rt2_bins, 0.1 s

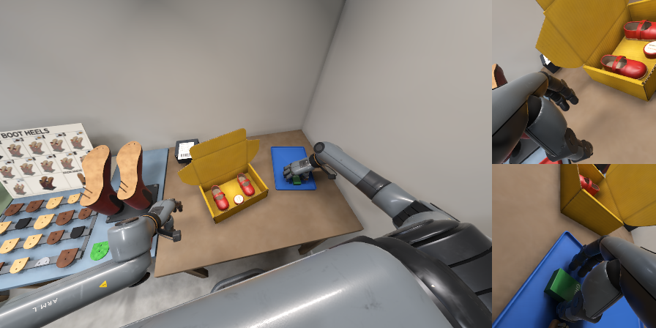R 485 -392 22, 12 -4 -99, 28 96 0, 52, tips 17 12 124, 27 81 125, 6 81 125, -16 81 121. L 391 155 138, 0 1 -100, -98 21 0, 62, tips 17 -8 123, 27 -86 124, 6 -86 125, -16 -87 121. Base. Head -17 52. Camera 122 -22 714, 59 -18 -78, -30 -95 0

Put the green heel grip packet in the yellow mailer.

0 128 128 128 128 128 128 117 128 128 128 128 128 128 128 128 128 128 128 128 128 128 128 128 128 128 91 128 128 128 128 128 128 128 128 128 128 128 128 128 128 128 128 128
